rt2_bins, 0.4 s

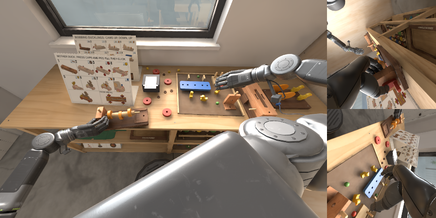R 277 -526 193, 46 -38 -81, 43 89 -17, 87, tips 15 -4 124, 22 98 125, 4 98 126, -13 98 121, -28 98 106. L 467 137 63, 74 -60 -31, 65 75 9, 39, tips 15 -19 125, 21 -73 125, 4 -73 125, -13 -74 122, -28 -76 109. Base. Head -27 55. Camera 63 -34 602, 49 -26 -83, -46 -89 1

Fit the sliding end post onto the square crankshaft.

0 112 74 87 130 132 107 24 128 128 128 128 128 128 128 128 128 128 128 128 128 128 128 128 128 128 128 128 128 192 127 128 128 128 128 129 128 128 128 128 128 128 128 128 128 128 128 128 128 128
